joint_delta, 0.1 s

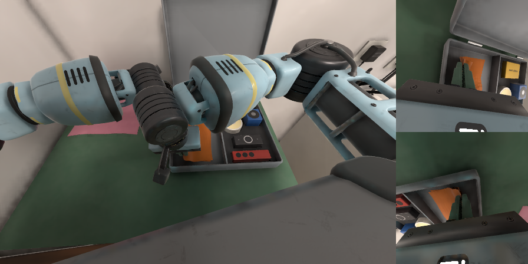R joints 123 15 -91 117 81 -98 114, 410 -27 47, 17 -13 -98, 22 97 -9, 3. L joints 125 15 -98 90 69 -52 -108, 600 -65 46, 41 -41 -82, -28 -91 32, 3. Torso joints 304. Base. Camera 216 -19 414, 56 -15 -81, -26 -96 0

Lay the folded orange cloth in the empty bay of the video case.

R494471488468499493496501 L495506492502488499500502
